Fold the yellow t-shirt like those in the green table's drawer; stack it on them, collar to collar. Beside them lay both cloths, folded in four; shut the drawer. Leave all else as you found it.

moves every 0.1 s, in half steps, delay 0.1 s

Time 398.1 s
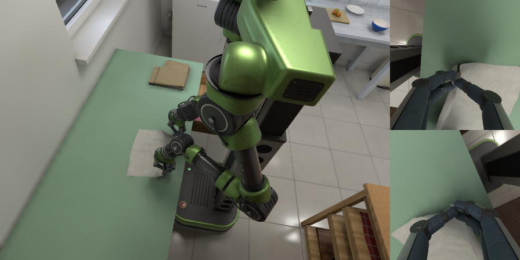C555 R500753419501600499585499447000t500497641i512507645m488506644e568697479 L490752366502600500400502503000t500506642i512494645m488494645e571687309

R522516501498492493500 L521520496500502490500
R520518500496492495500 L519520495500502490500
R517520501 L516520495
R514520501498496496500 L514520495499500494500
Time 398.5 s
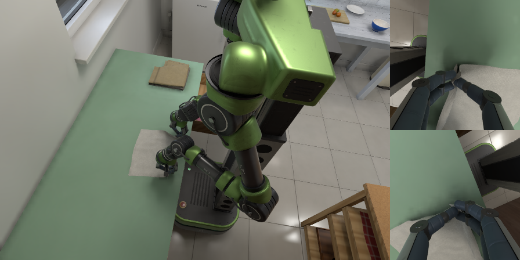C555 R503756419504600497587495451000t500497641i512507645m488506644e569696480 L493755365507600500400507504000t500506642i512494645m488494645e572687310

R512516501 L510516497499500494500
R509512502t500511495i500489495 L507514498
R508508503500498500500t500506498i500493497m500493498 L507508498t500491496i500507497m500507497
R508504503502498501500t500495502i500501500m500502500 L508504496500500500500t500502501i500498500m500498500
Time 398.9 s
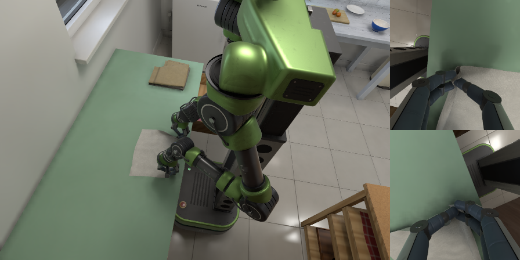C555 R505758419505600496588494452000t500497641i512507645m488506644e569696481 L494758365509600499401509504000t500506642i512494645m488494645e572687310

R509502505t500488504i500507502m500508502 L510500497500500503500t500509503i500492502m500492502
R510500503502500501500t500487504i500507501m500509502 L510500497t500511504i500490502m500491502
R509498502500500503500t500486503i500509501m500511502 L508500499499500504500t500513503i500489502m500490502
R507498500t500493502m500506501 L507498500t500506501i500494501m500494501
